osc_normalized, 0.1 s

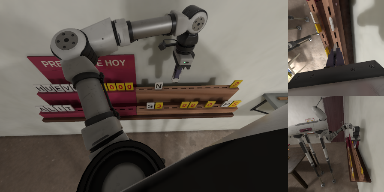R 545 -327 1079, -1 0 -100, 93 -37 -1, 5. Base. Head -23 52. Camera 239 -30 1426, 56 -24 -79, -39 -92 0

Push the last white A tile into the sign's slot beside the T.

[0.034, 0.131, 0.019, 0.000, 0.000, 0.000, 1.00, 0.000, 0.000, 0.000, 0.000, 0.000]
